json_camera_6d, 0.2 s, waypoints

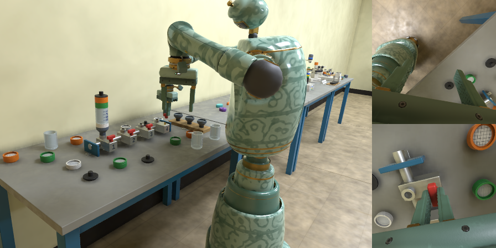R -105 -58 1557, -5 95 30, 78 22 -58, 13. L -26 -54 910, -5 95 30, -99 -8 9, 74. Base. Camera 542, 5 -95 -30
{"right": {"position": [-0.105, -0.058, 1.557], "rotation": [0.622, -0.201, 0.757, 0.781, 0.224, -0.583], "gripper": 0.013}, "left": {"position": [-0.026, -0.054, 0.910], "rotation": [-0.115, 0.295, -0.948, -0.992, -0.084, 0.094], "gripper": 0.074}, "base": [0.000, 0.000, 0.000]}

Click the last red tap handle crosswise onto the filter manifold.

{"right": {"position": [-0.106, -0.058, 1.558], "rotation": [0.616, -0.200, 0.762, 0.786, 0.224, -0.577], "gripper": 0.008}, "left": {"position": [-0.026, -0.054, 0.910], "rotation": [-0.115, 0.295, -0.948, -0.992, -0.084, 0.094], "gripper": 0.074}, "base": [0.000, 0.000, 0.000]}
